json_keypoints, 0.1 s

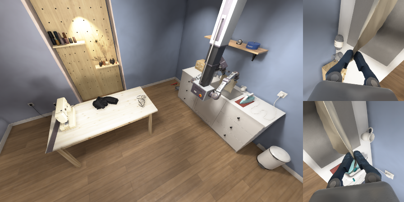R 592 -124 276, 56 0 -83, 83 0 56, 1. L 593 97 275, 57 0 -82, -82 0 -57, 2. Base. Camera -1386 -949 1303, 34 66 -68, 89 -46 0
{"right": {"points": [524.7, -123.8, 374.8, 583.6, -123.6, 269.7, 601.3, -123.6, 281.8]}, "left": {"points": [525.4, 97.6, 374.4, 584.3, 97.2, 269.3, 602.4, 97.1, 281.7]}, "base": [0.0, 0.0, 0.000]}

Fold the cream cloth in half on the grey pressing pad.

{"right": {"points": [531.3, -123.4, 394.7, 599.8, -123.8, 295.7, 615.2, -123.8, 308.4]}, "left": {"points": [531.9, 96.8, 394.7, 599.0, 96.7, 294.4, 617.8, 96.5, 310.0]}, "base": [-0.1, 0.0, 0.000]}
